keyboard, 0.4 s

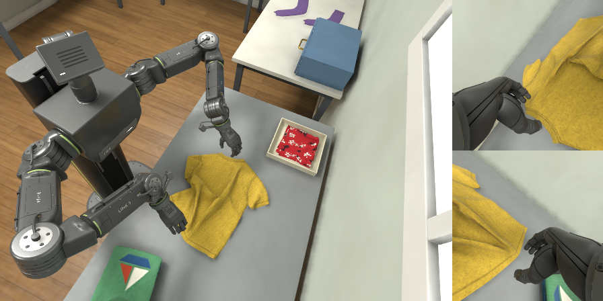R -83 902 276, -1 100 0, 76 1 -65, 40, tips 13 13 104, 18 66 105, 4 65 105, -10 66 102, -23 68 92. L 97 903 577, -1 100 0, -76 -1 65, 45, tips 13 -11 105, 18 -68 105, 3 -68 105, -11 -68 103, -23 -70 92. Base. Camera 1797, 8 84 54, 99 -10 0

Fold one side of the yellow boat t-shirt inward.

R> a3 r3 w2 x1 L> a3 r3 w2 B -71 2 -0.8
